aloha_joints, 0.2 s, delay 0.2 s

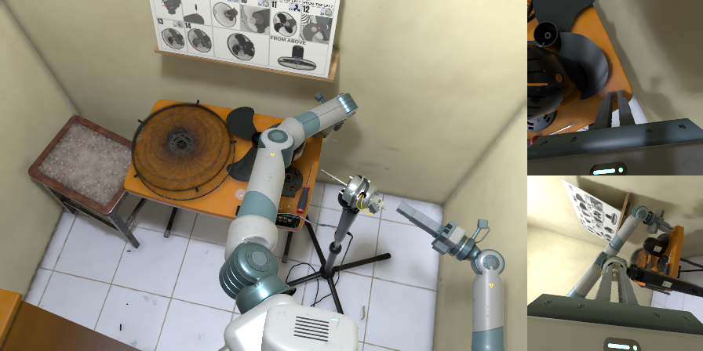R joints 51 8 -56 78 -52 59 6, 551 218 994, -35 94 0, 13 5 -99, 13. L joints 58 49 -71 44 -119 79 -65, 606 695 686, -16 30 -94, 89 45 -1, 13. Torso joints 682. Base. Camera -13 -29 2259, 21 39 -90, 85 -52 -3
[1.011, 0.861, -1.233, 0.771, -2.084, 1.381, -1.142, 0.10, 0.896, 0.146, -0.978, 1.361, -0.908, 1.029, 0.113, 0.10, 0.682, 0.000, 0.000, 0.000]

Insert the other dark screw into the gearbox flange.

[0.997, 0.860, -1.231, 0.764, -2.083, 1.359, -1.141, 0.10, 0.896, 0.146, -0.978, 1.360, -0.908, 1.029, 0.113, 0.10, 0.682, 0.000, 0.000, 0.000]
